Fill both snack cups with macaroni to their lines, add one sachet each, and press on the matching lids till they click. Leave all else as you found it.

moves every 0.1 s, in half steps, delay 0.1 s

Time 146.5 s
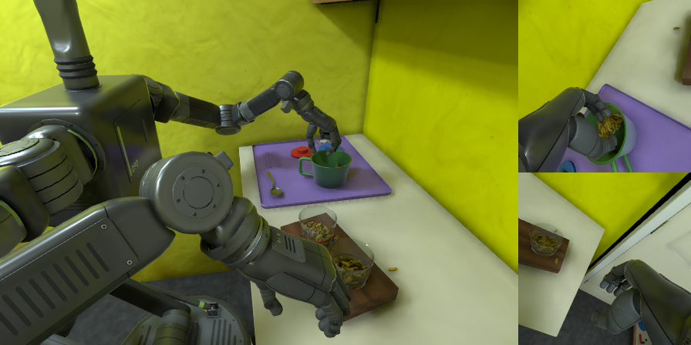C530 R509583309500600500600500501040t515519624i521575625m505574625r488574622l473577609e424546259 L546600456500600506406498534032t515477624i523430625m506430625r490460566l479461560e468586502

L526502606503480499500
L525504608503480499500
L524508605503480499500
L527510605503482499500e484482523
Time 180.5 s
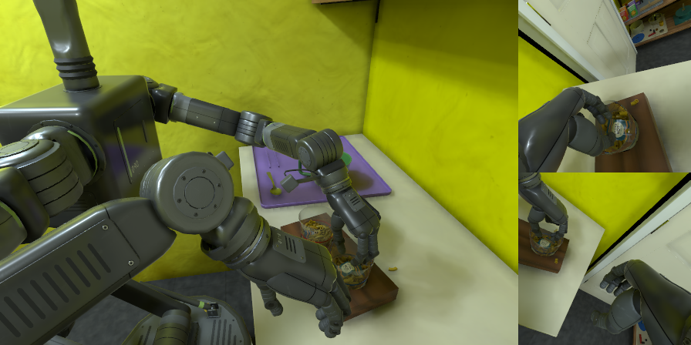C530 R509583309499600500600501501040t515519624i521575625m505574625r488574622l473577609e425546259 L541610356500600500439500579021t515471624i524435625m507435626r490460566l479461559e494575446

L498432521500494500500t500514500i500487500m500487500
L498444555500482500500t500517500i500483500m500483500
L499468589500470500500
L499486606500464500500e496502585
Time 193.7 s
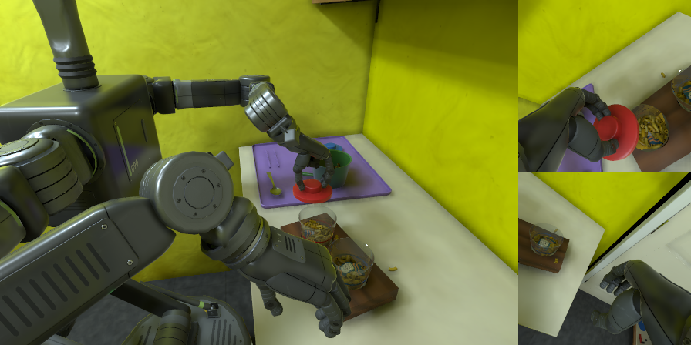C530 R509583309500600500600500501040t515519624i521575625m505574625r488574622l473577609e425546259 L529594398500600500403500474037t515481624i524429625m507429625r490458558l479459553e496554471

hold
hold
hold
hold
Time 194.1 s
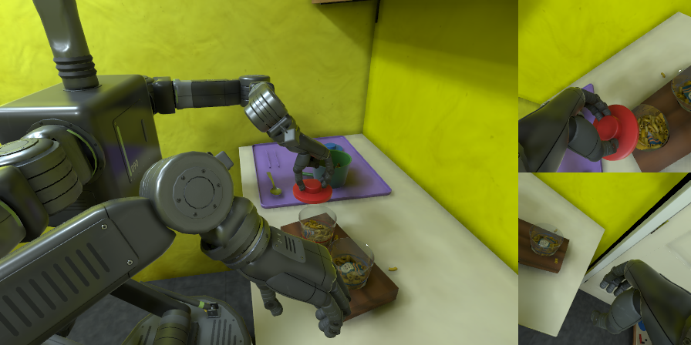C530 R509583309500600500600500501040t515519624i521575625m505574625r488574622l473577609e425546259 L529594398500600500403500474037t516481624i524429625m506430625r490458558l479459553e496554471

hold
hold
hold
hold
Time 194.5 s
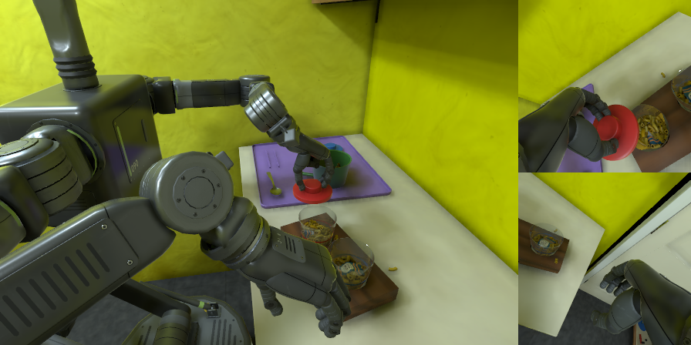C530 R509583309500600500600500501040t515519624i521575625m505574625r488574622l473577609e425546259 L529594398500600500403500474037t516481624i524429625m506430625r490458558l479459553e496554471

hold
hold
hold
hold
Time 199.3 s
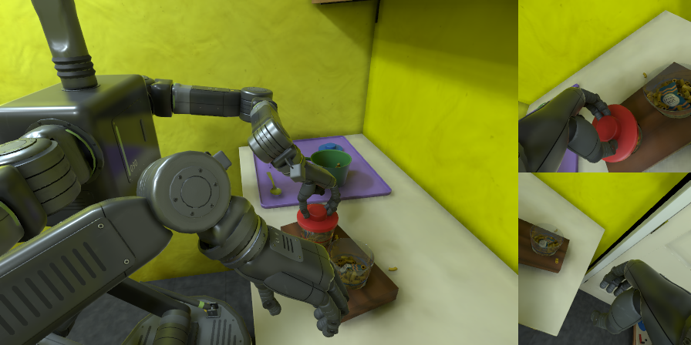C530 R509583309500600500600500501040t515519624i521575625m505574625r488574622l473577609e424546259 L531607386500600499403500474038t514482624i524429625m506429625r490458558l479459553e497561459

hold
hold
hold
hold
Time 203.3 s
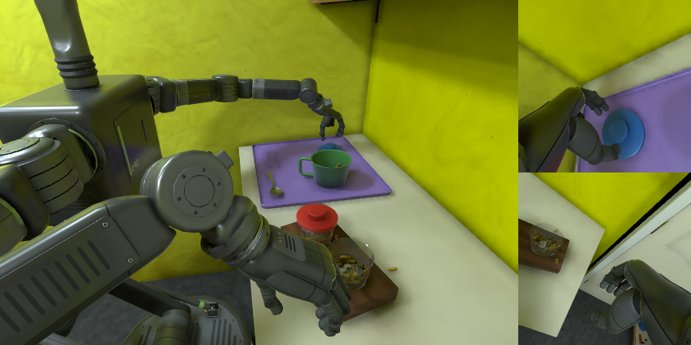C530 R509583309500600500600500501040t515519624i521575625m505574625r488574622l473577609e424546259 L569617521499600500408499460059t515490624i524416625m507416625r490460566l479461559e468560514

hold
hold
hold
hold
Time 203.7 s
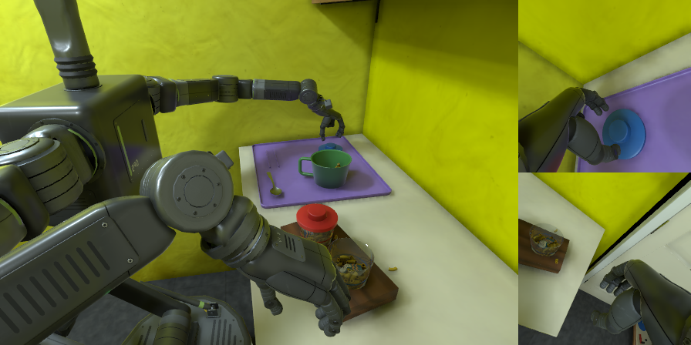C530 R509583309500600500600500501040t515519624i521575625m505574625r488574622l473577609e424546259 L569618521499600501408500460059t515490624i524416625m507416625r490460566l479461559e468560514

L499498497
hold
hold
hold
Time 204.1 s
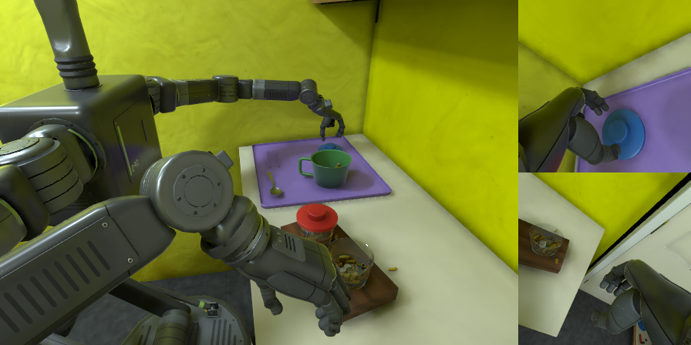C530 R509583309500600500600500501040t515519624i521575625m505574625r488574622l473577609e424546259 L569618521499600501409500460059t515490624i524416625m507416625r490460566l479461559e468560514

hold
hold
hold
hold
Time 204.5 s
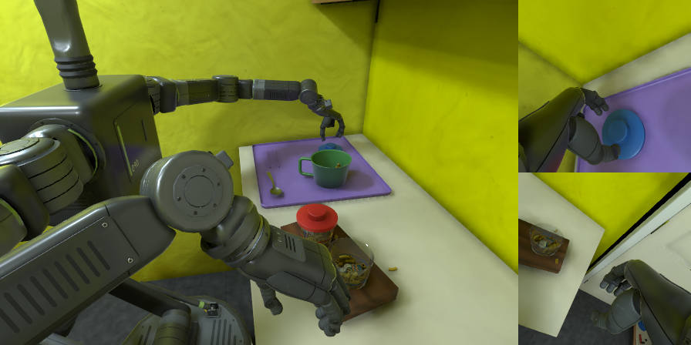C530 R509583309500600500600500501040t515519624i521575625m505574625r488574622l473577609e424546259 L569618521499600501409500460059t515490624i524416625m507416625r490460566l479461559e468560514

hold
hold
L498510499
L498520499
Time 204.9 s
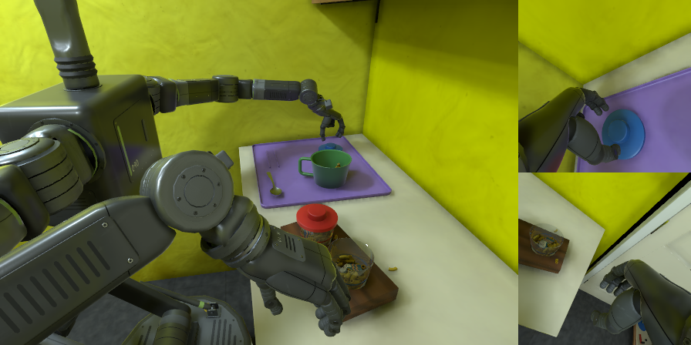C530 R509583309500600500600500501040t515519624i521575625m505574625r488574622l473577609e424546259 L569618521499600501409500460059t515490624i524416625m507416625r490460566l479461559e468560514

L500530500
L502534501
L500532500
L499524502
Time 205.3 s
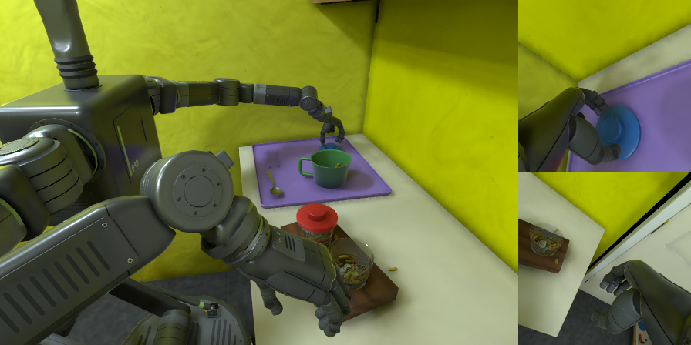C530 R509583309500600500600500501040t515519624i521575625m505574625r488574622l473577609e424546259 L569625521499600501408499460059t515490624i524416625m507416625r490460566l479461559e469563513

L498512499
L498504499
hold
Lt500496500i500504500m500503500
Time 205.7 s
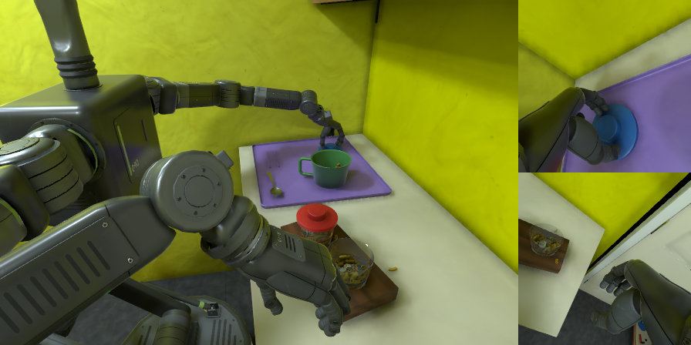C530 R509583309500600500600500501040t515519624i521575625m505574625r488574622l473577609e424546259 L569628521499600501409500460059t515490624i524416625m507416625r490460566l479461559e469564512

Lt500494500i500506500m500505500
hold
Lt500495500i500505500m500505500
Lt500496500i500505500m500505500
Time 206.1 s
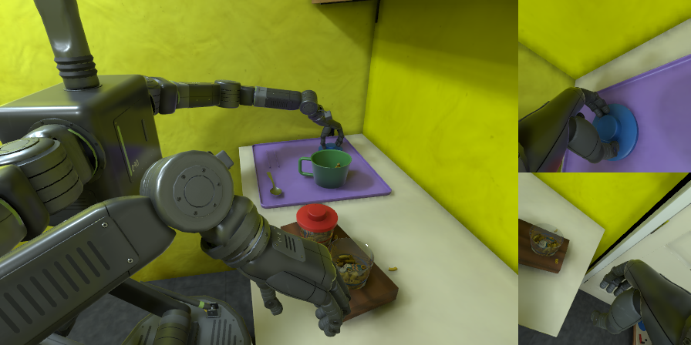C530 R509583309500600500600500501040t515519624i521575625m505574625r488574622l473577609e424546259 L569628521499600501409500460049t515485624i524422625m507420625r490460566l479461559e469564512

Lm500505500
Lt500496500i500504500m500505500
Li500504500m500505500
Lt500496500m500505500
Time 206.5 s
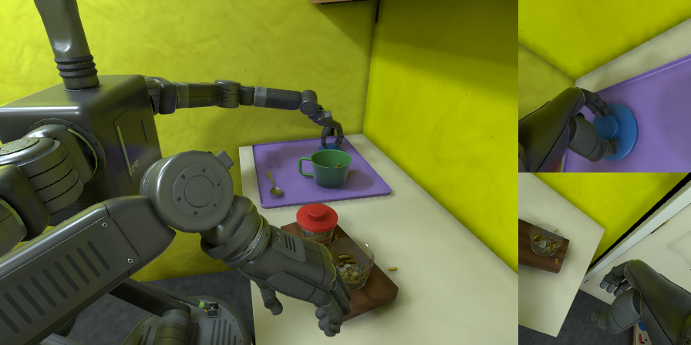C530 R509583309500600500600500501040t515519624i521575625m505574625r488574622l473577609e424546259 L569628521499600501409500460040t515482624i524427625m507426625r490460566l479461559e469564512

Lt499500500i499499500m499500500
Lt500495499i499500500m500501499r500500499l500500499
Lt500492499i499501500m500502499r500500497l500500497
Lt501493499i500503500l501500497
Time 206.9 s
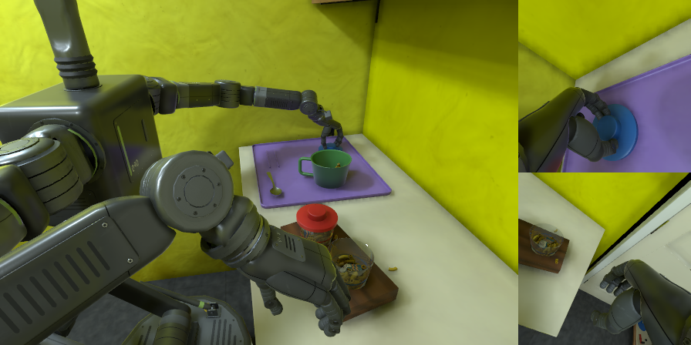C530 R509583309500600500600500501040t515519624i521575625m505574625r488574622l473577609e424546259 L569628521499600501409500460039t515481624i523427625m506427625r490460565l479461559e469564512

Li500504499m500504499r500500497
Lt500494499m500505499r500500497l501499498
Ll500500498
Li500503500r500500497l500500498
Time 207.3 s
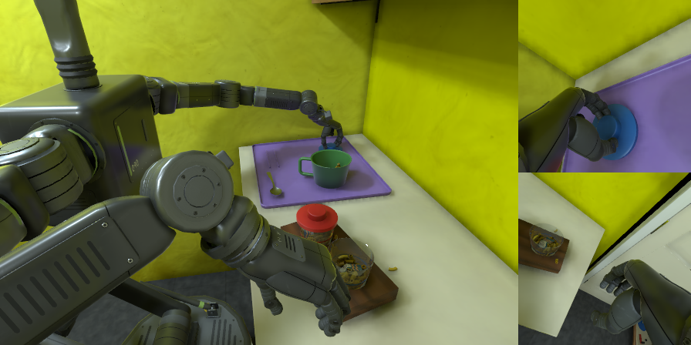C530 R509583309500600500600500501040t515519624i521575625m505574625r488574622l473577609e424546259 L569628521499600501409500460037t515480624i524428625m506428625r490460562l479460556e469564512

Ll500500498
hold
Lr500499498l500499499
hold
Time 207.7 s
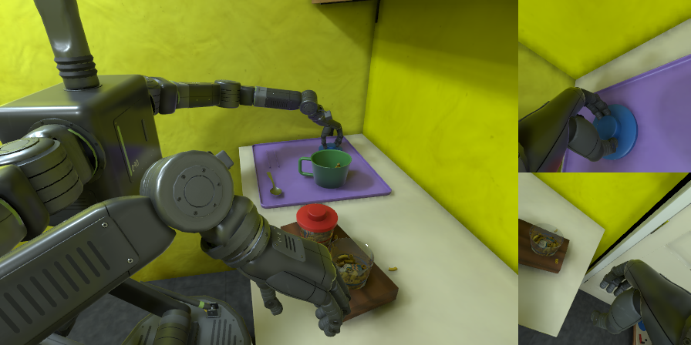C530 R509583309500600500600500501040t515519624i521575625m505574625r488574622l473577609e424546259 L569628521499600501409500460037t515480624i524428625m506428625r490460559l479460553e469564512

hold
L498486499r499499499l500499499
L498470499
L498444490
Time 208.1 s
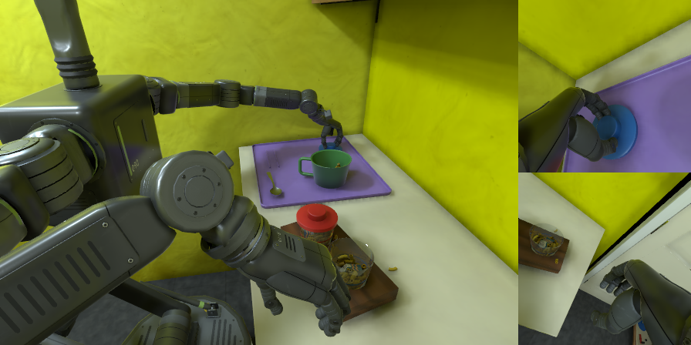C530 R509583309499600500600501501040t515519624i521575625m505574625r488574622l473577609e424546259 L569626521499600501409500460036t515480624i524429625m507428625r490459558l478459553e469564512

L495422479500504500500
L490416457500510500500t501493499r500499500e489464517
L483430427499514502500e490468515
L480446410499518502500
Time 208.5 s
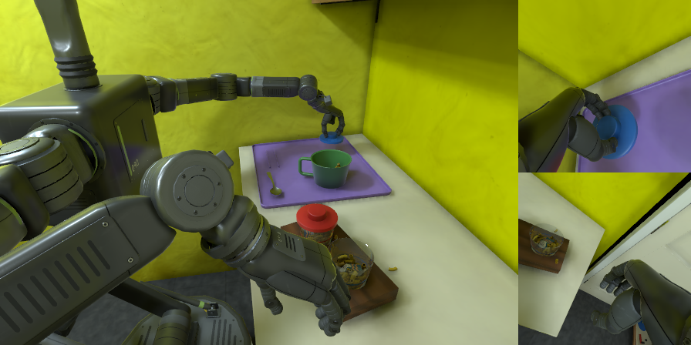C530 R509583309500600500600500501040t515519624i521575625m505574625r488574622l473577609e424546259 L568611514500600501407500464036t515479624i524429625m507428625r490458557l478459552e467559515

L479452403500520500500
L479454403500520500500
L479460403499520502500
L481468404499520502500
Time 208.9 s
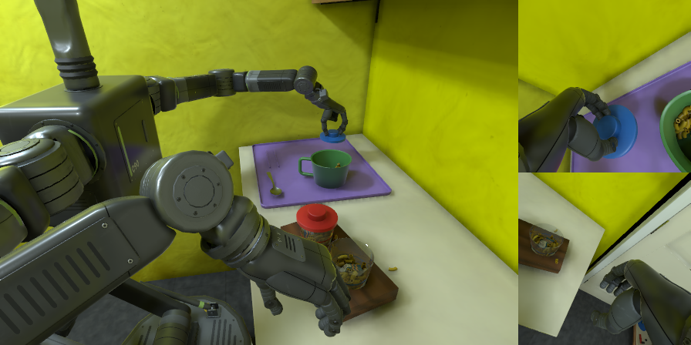C530 R509583309500600500600500501040t515519624i521575625m505574625r488574622l473577609e424546259 L564601494500600501403500477036t516479624i524429625m507428625r490458558l478459552e466555517

L481478408499518502500e514490489
L480486410497518501500e515492487
L480492410498518499500i499503499e516498486
L480496410500518500500e520504481
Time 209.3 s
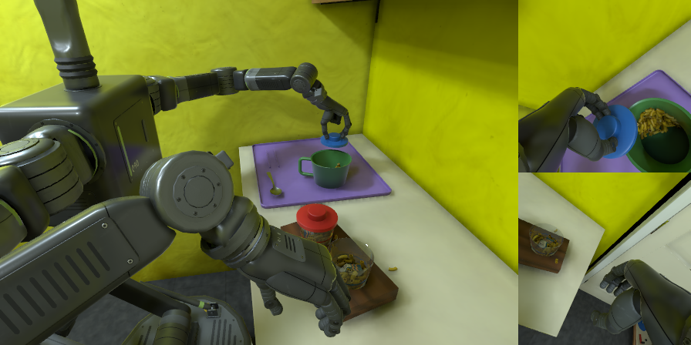C530 R509583309500600500600500501040t515519624i521575625m505574625r488574622l473577609e424546259 L560597474499600501400499491035t516479624i524429625m507428625r490458558l478459552e469553515

L482498411500518500500e524502478
L481496412499520502500
L481496412499518502500
L481494412498518499500
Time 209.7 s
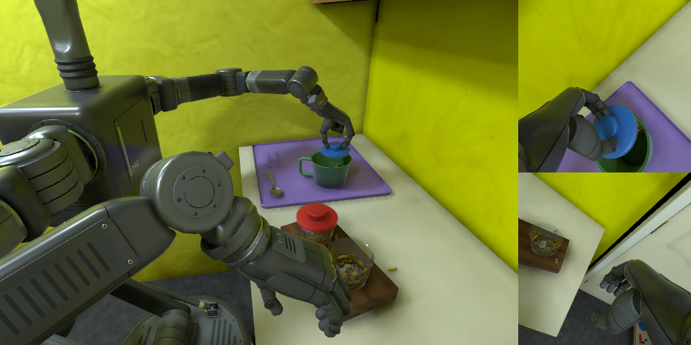C530 R509583309499600500600501501040t515519624i521575625m505574625r488574622l473577609e424546259 L557597455499600501400499504035t516479624i523429625m507428625r490458558l478459552e474554510

L481496412498518499500
L481496412500518500500
L481496412500518500500e530496461
L481496412498518499500e528496460
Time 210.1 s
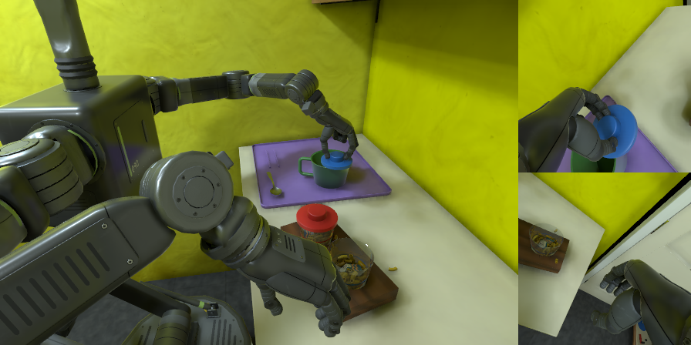C530 R509583309500600500600500501040t515519624i521575625m505574625r488574622l473577609e424546259 L553596435500600501402499517035t516479624i523429625m507429625r490458558l478459552e480555503

L481494412498518499500e531496455
L479494412500518500500
L481494412500518500500
L481496412499518502500
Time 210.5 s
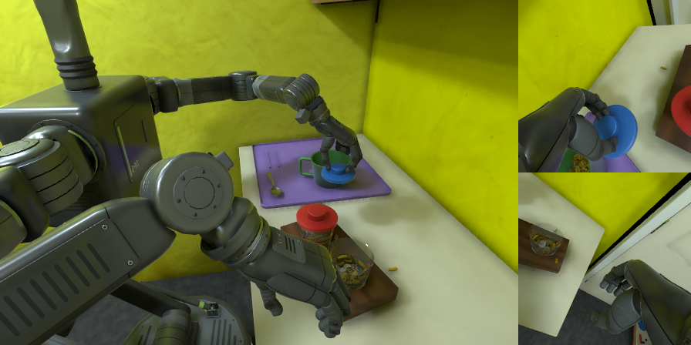C530 R509583309499600500600501501040t515519624i521575625m505574625r488574622l473577609e424546259 L549596416500600501405499530035t516479624i523429625m507429625r490458558l478459552e486554494

L480496414497518501500
L480496414498518499500
L480496414499518497500e523494440
L481496412500518500500
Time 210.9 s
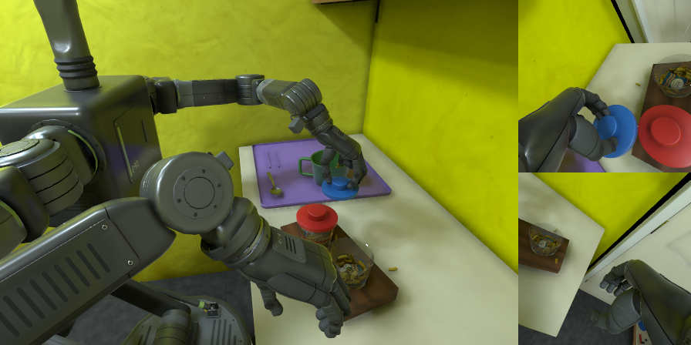C530 R509583309500600500600500501040t515519624i521575625m505574625r488574622l473577609e424546259 L546595397499600500410499543035t516479624i523429625m507429625r490458558l478459552e492555482

L479494412500518500500
L481494412498518499500
L480494414498518499500
L483496427498516499500
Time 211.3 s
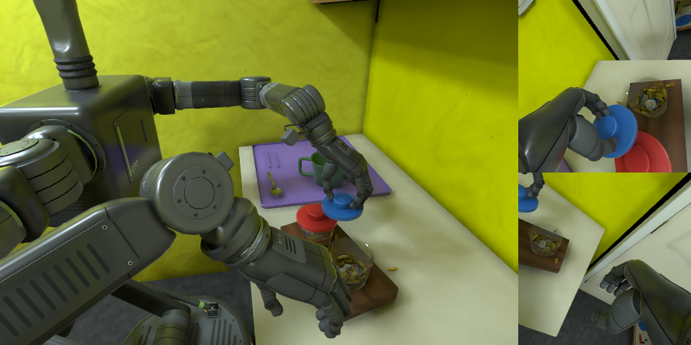C530 R509583309499600500600501501040t515519624i521575625m505574625r488574622l473577609e425546259 L543595378500600500416499554035t516479624i523429625m507429625r490458558l478459552e496554469

L485496444498512499500
L491496469498506499500
Lt499494500i500503500
L499498502
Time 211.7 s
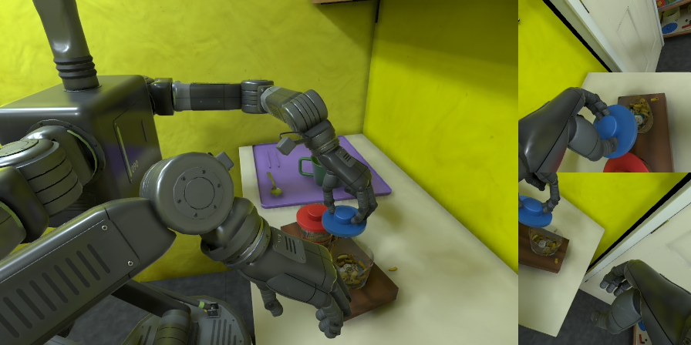C530 R509583309500600500600500501040t515519624i521575625m505574625r488574622l473577609e425546259 L540594368500600500420500560035t516479624i523429625m507429625r490458558l478459552e498555459

L498498504500500500500
Lt500493499i500504500m500504500
L497498501
hold
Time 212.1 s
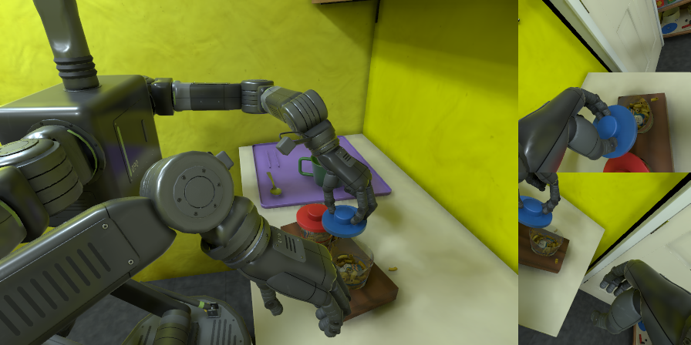C530 R509583309500600500600500501040t515519624i521575625m505574625r488574622l473577609e425546259 L540594368500600500420500560035t514479625i524429625m507429625r490458558l478459552e498555459

hold
hold
hold
hold
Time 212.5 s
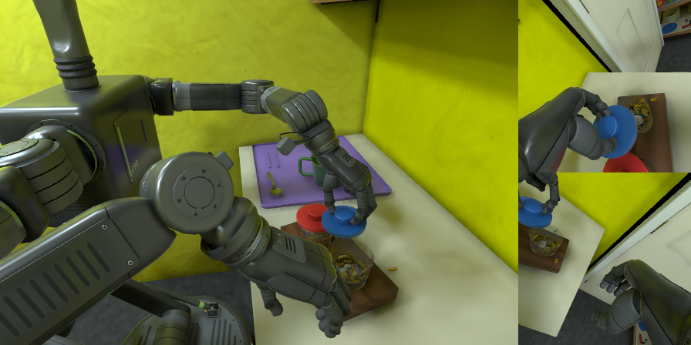C530 R509583309500600500600500501040t515519624i521575625m505574625r488574622l473577609e425546259 L540594368500600500420500560034t514479625i524430626m507429626r490458558l478459552e498555458

Lt502493499m500504498
hold
hold
hold
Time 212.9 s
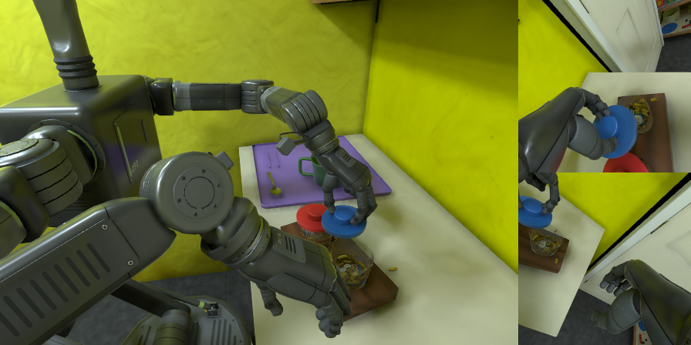C530 R509583309500600500600500501040t515519624i521575625m505574625r488574622l473577609e425546259 L540594368500600500420500560034t516479625i524430626m507429625r490458558l478459552e498555459

hold
hold
hold
hold
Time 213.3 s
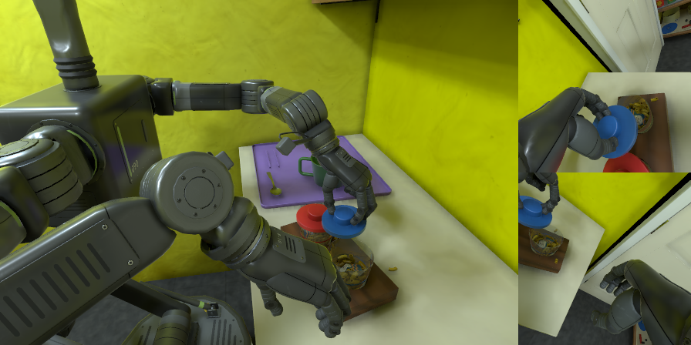C530 R509583309500600500600500501040t515519624i521575625m505574625r488574622l473577609e425546259 L540594368500600500420500560034t516479625i524430626m507429625r490458558l478459552e498555459

hold
hold
hold
hold
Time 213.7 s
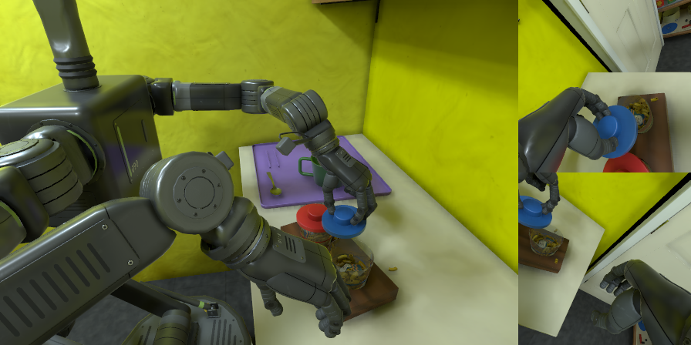C530 R509583309500600500600500501040t515519624i521575625m505574625r488574622l473577609e425546259 L540594368500600500420500560034t516479625i524430626m507429625r490458558l478459552e498555459

hold
hold
hold
hold
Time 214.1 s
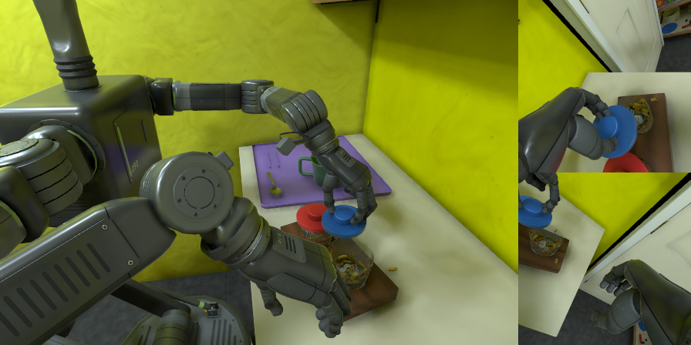C530 R509583309500600500600500501040t515519624i521575625m505574625r488574622l473577609e425546259 L540594368500600500420500560034t516479625i524430626m507429625r490458558l478459552e498555459

hold
hold
hold
hold
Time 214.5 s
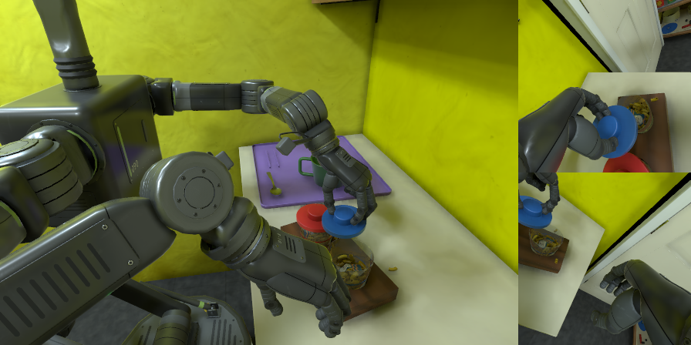C530 R509583309500600500600500501040t515519624i521575625m505574625r488574622l473577609e425546259 L540594368500600500420500560034t516479625i524430626m507429625r490458558l478459552e498555459

hold
hold
hold
hold
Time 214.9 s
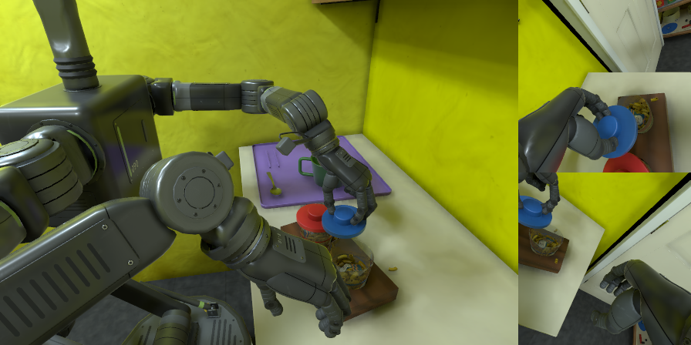C530 R509583309500600500600500501040t515519624i521575625m505574625r488574622l473577609e425546259 L540594368500600500420500560034t516479625i524430626m507429625r490458558l478459552e498555459

hold
Lt499493499m499503500
hold
hold
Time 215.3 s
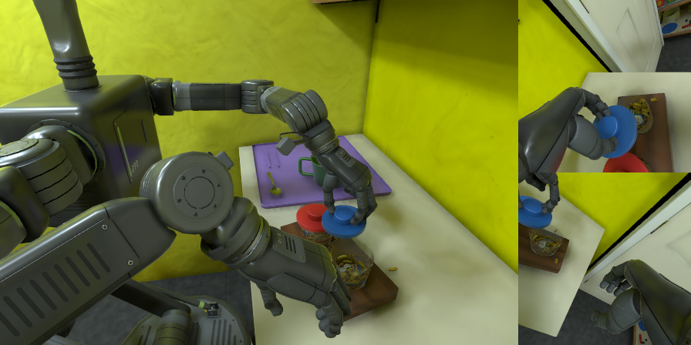C530 R509583309500600500600500501040t515519624i521575625m505574625r488574622l473577609e425546259 L540594368500600500420500560034t515479625i524430626m506429625r490458558l478459552e498555459

hold
hold
hold
hold
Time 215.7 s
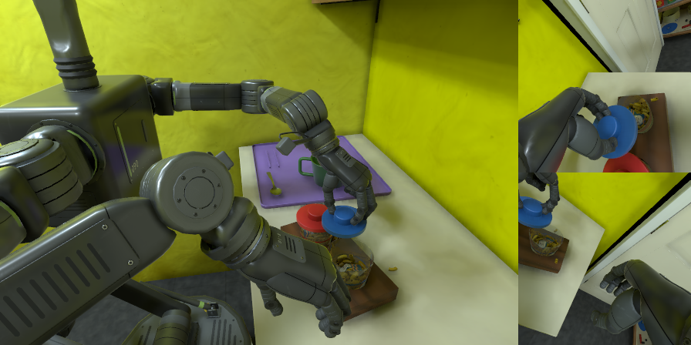C530 R509583309500600500600500501040t515519624i521575625m505574625r488574622l473577609e425546259 L540594368500600500420500560035t515479625i524430626m506429626r490458558l478459552e498555459

hold
Lt501493499
hold
hold
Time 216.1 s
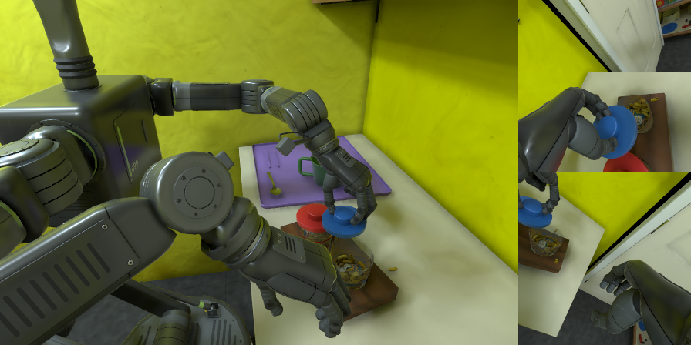C530 R509583309500600500600500501040t515519624i521575625m505574625r488574622l473577609e425546259 L540594368500600500420500560035t515479625i524430626m506429626r490458558l478459552e498555459

hold
hold
L498498499
L500502487e502494483
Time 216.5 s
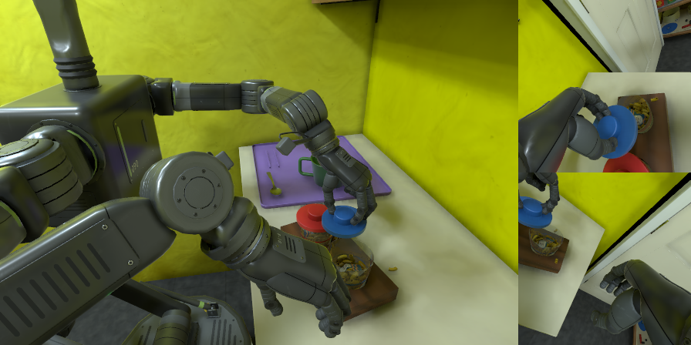C530 R509583309500600500600500501040t515519624i521575625m505574625r488574622l473577609e425546259 L540594368500600500420500560035t515479625i524430626m506429626r490458558l478459552e498555459

L501508471
L502512456
L503516448
L502522456
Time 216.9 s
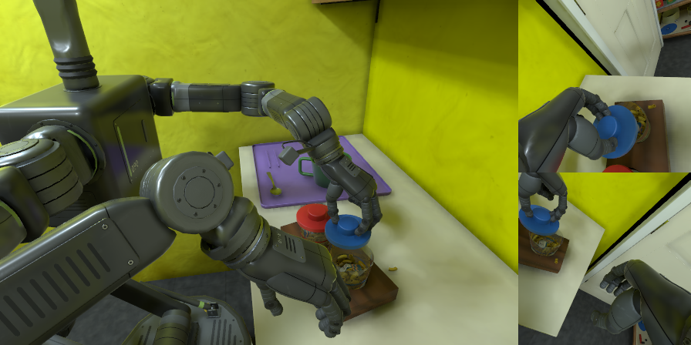C530 R509583309500600500600500501040t515519624i521575625m505574625r488574622l473577609e425546259 L541597361499600500420499560035t515479625i524430626m506429626r490458558l478459552e498555453

L500526473
L498526490
L497522501
L498514504
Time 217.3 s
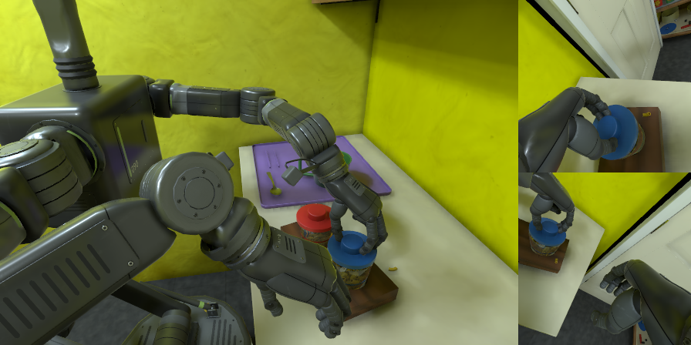C530 R509583309500600500600500501040t515519624i521575625m505574625r488574622l473577609e425546259 L541603355499600500420499560036t515480625i524429626m506429626r490458558l478459552e498557446

hold
hold
hold
hold
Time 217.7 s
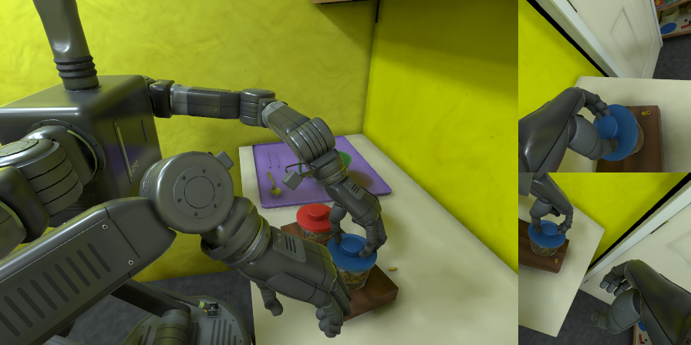C530 R509583309500600500600500501040t515519624i521575625m505574625r488574622l473577609e425546259 L541604355500600500420500560037t515481625i524429626m506428626r490458558l478459552e497559446

hold
L498496504
hold
L498496504
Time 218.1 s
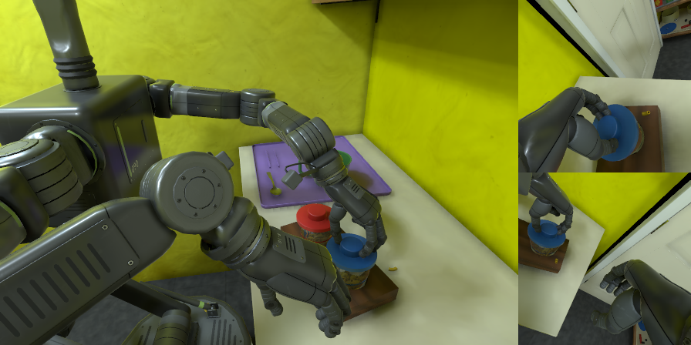C530 R509583309500600500600500501040t515519624i521575625m505574625r488574622l473577609e425546259 L541604355500600500420500560037t515481625i524429626m506428626r490458558l478459552e498559446

hold
hold
Lt502491499i499504499m501504499
hold
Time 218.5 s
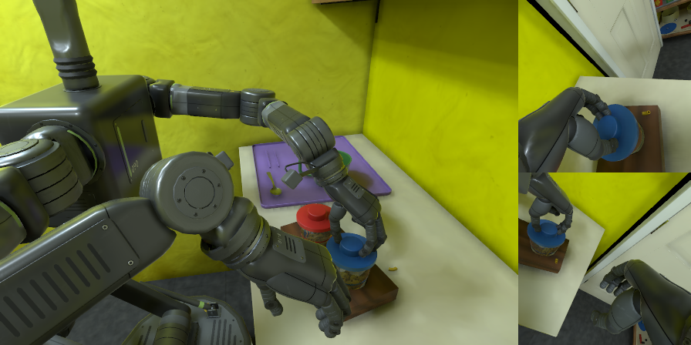C530 R509583309500600500600500501040t515519624i521575625m505574625r488574622l473577609e425546259 L541604356500600500420500560037t515481625i524429626m506428626r490458558l478459552e498559446

L499500502
L499506502
L497512501
L496512503
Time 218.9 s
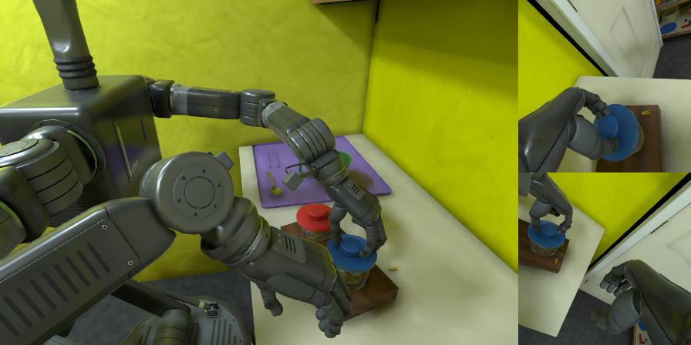C530 R509583309500600500600500501040t515519624i521575625m505574625r488574622l473577609e425546259 L542605356500600500420500560037t516481625i524429626m507428626r490458558l478459552e497559446

L498512504
L498514504t499491498
L498518504
L498522504
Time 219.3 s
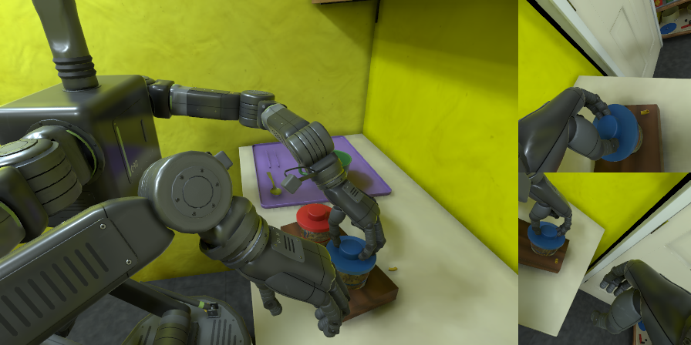C530 R509583309500600500600500501040t515519624i521575625m505574625r488574622l473577609e425546259 L541606355500600499420500560037t516481625i524429626m507428626r490458558l478459552e497560446

L500524504
L500524504m500505499
hold
L500526504
